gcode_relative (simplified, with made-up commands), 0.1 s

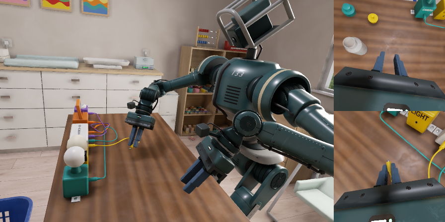R 478 -34 66, 35 43 -83, 77 -64 0, 11. L 411 327 136, 56 -12 -82, -22 -98 0, 26. Base. Camera 641 738 476, -33 -89 -32, -94 32 9

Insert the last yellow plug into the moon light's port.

T1 G91 G1 X8.8 Y3.0 Z-1.0 A0.0 B-0.2 C-4.1 S0.0
